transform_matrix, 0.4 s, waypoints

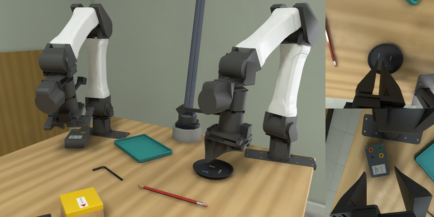R 194 -314 870, -31 -11 -94, -36 93 1, 75. L 235 116 848, -1 -7 -100, -96 27 -1, 11. Camera 952 222 1178, -91 -30 -27, -32 95 2
right matrix: -0.881 -0.357 -0.311 0.194 -0.339 0.934 -0.114 -0.314 0.331 0.005 -0.944 0.870; gripper: 0.075
left matrix: -0.269 -0.963 -0.006 0.235 -0.961 0.268 -0.068 0.116 0.067 -0.012 -0.998 0.848; gripper: 0.011

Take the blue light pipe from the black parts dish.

right matrix: -0.883 -0.358 -0.302 0.195 -0.338 0.934 -0.119 -0.315 0.325 -0.003 -0.946 0.867
left matrix: -0.265 -0.964 0.013 0.239 -0.963 0.264 -0.055 0.116 0.049 -0.027 -0.998 0.845
